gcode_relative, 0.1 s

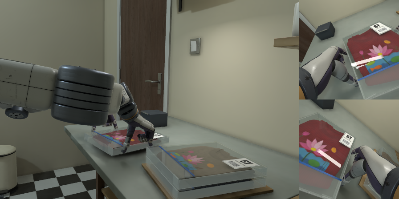R 624 -89 837, -2 14 -99, 99 15 0, 72, tips 13 -12 122, 14 105 124, 6 43 74, -10 40 66, -22 39 60. L 585 148 837, 4 -30 -95, -99 -16 0, 72, tips 13 12 123, 14 -106 123, 6 -43 74, -10 -40 66, -21 -39 60. Base. Camera 245 -830 1118, 49 86 -13, 87 -49 3

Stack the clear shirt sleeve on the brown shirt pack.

T1 G91 G1 X0.7 Y-1.8 Z17.3 A0.0 B0.0 C0.0 S71.6
T1 M100 (thumb) 1.0 -0.1 -0.1
T2 G91 G1 X0.7 Y-1.8 Z16.5 A0.0 B0.0 C0.0 S72.3
